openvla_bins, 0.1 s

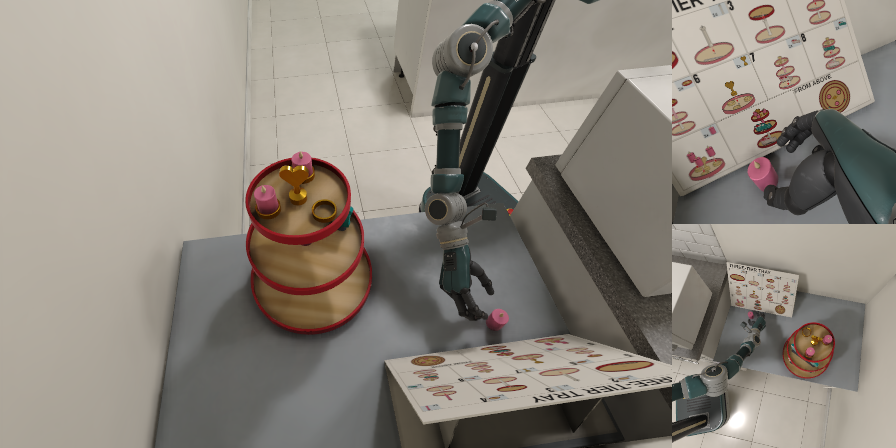R 326 171 787, 67 69 28, -53 70 -48, 49, tips 14 15 124, 24 79 125, 6 79 125, -10 40 66, -22 39 59. Base. Camera 1579, -3 -58 -81

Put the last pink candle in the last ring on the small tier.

134 135 130 128 128 128 131 128 128 128 128 128 128 128 128 128 128 128 128 128 128 128 128 128 128
